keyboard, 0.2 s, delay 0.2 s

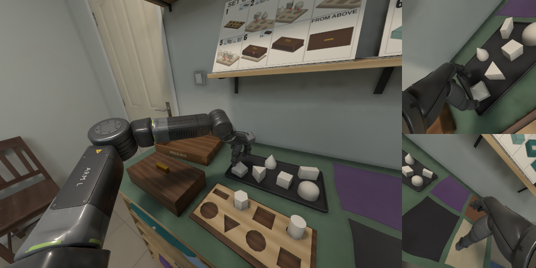R 464 145 22, 0 100 0, 56 0 83, 96, tips 15 -12 123, 21 106 124, 4 106 125, -13 107 122, -28 104 102. L 132 354 466, 0 100 1, -76 1 -65, 65, tips 15 -7 124, 24 -86 125, 6 -87 125, -10 -41 66, -21 -39 59. Base. Head 34 17. Camera 429, -4 43 90, 100 10 0

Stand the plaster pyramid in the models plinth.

L> f14 w1
